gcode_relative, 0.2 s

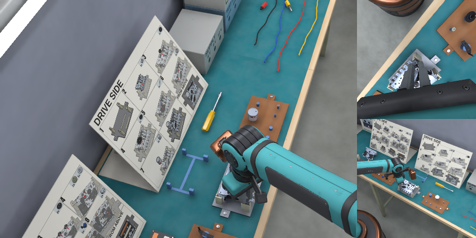R 546 -108 845, 0 0 -100, 29 96 0, 11. Camera 178 419 2014, 45 -42 -79, -77 -63 -10

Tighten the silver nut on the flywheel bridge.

G91 G1 X0.0 Y-0.9 Z-0.5 A0.2 B-0.3 C5.4 S11.5
